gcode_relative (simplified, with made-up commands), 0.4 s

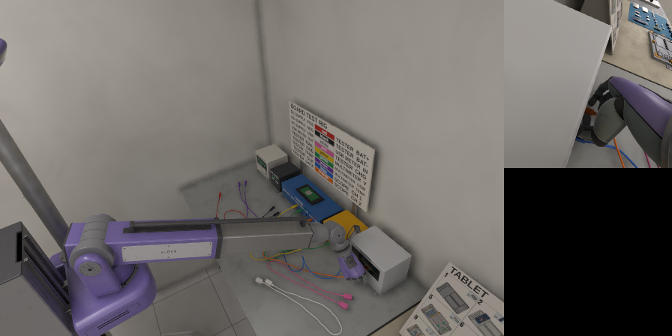R 813 -314 28, 34 19 -92, -17 -95 -26, 4, tips 17 31 104, 18 65 105, 7 34 81, -9 30 73, -18 31 65. Base. Camera 169 -811 1098, 38 73 -57, 84 -53 -12

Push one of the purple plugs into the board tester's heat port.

G91 G1 X-18.0 Y37.4 Z37.0 A-0.7 B0.2 C4.5 S3.0
M100 (middle) -0.7 1.3 4.5
M100 (ring) 0.1 0.5 4.2
M100 (base) -0.3 0.1 0.0
